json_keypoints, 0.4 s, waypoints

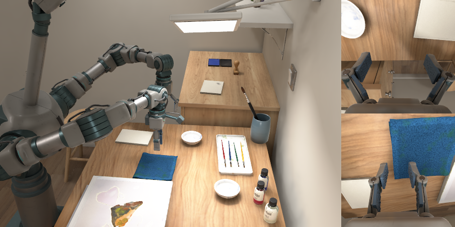R 553 88 73, 1 -8 -100, -2 -100 8, 39. L 546 276 128, -1 -7 -100, -100 0 1, 96. Base. Camera 780 -1048 867, -13 86 -49, 99 15 -1
{"right": {"points": [551.9, 97.7, 192.5, 554.0, 118.1, 70.6, 552.9, 58.9, 75.1]}, "left": {"points": [547.0, 284.6, 247.5, 487.6, 276.4, 128.4, 603.6, 276.1, 127.2]}, "base": [0.0, 0.0, 0.000]}

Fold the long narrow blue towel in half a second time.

{"right": {"points": [554.3, 92.3, 140.7, 556.0, 112.5, 18.7, 555.4, 53.3, 23.4]}, "left": {"points": [547.0, 284.8, 247.3, 487.7, 276.6, 128.2, 603.7, 276.3, 127.0]}, "base": [0.0, -0.1, 0.000]}
